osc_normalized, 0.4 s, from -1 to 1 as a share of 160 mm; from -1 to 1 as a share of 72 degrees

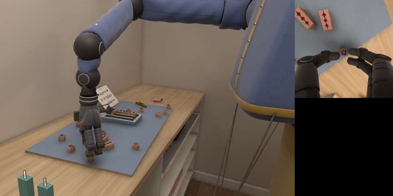R 655 221 48, 0 0 -100, -68 73 1, 19, tips 0 -22 158, 15 21 160, -15 20 160. Base. Camera 328 868 455, 19 -94 -28, -98 -21 5

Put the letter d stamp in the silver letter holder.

[0.001, -0.001, -0.076, 0.000, 0.000, 0.000, 0.81, 0.000, 0.018, 0.001, 0.000, -0.027, 0.001, 0.000, -0.018, 0.001, 0.000, 0.000, 0.000]
